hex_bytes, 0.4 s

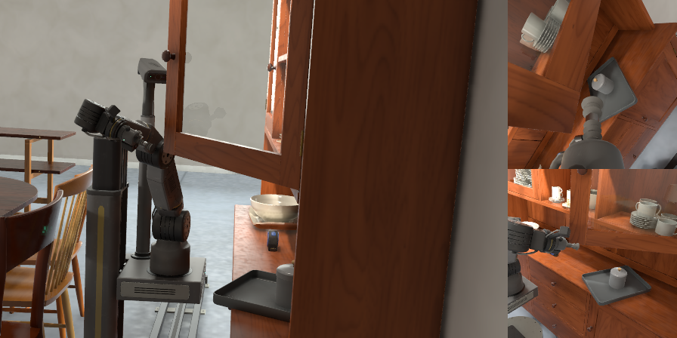R -253 202 1600, 89 35 -30, -45 54 -71, 40. Base. Camera 1420, 1 15 99, 100 -6 0

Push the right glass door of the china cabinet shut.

90971A796800800800000800800800
